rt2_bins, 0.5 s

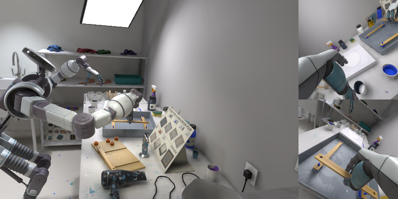R 796 -160 912, 1 -1 -100, 14 99 0, 17, tips 22 39 153, 30 77 154, 5 77 155. L 564 463 1047, 0 1 -100, -99 17 0, 119, tips 21 14 152, 30 -130 154, 6 -130 154. Base. Camera 423 -1787 1560, 29 92 -27, 96 -28 8

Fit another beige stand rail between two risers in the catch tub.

0 127 129 107 130 125 132 249 128 128 128 128 128 128 128 128 128 128 128 128 128 128 128 0 128 128 128 128 128 128 128 128 128 128 128 128
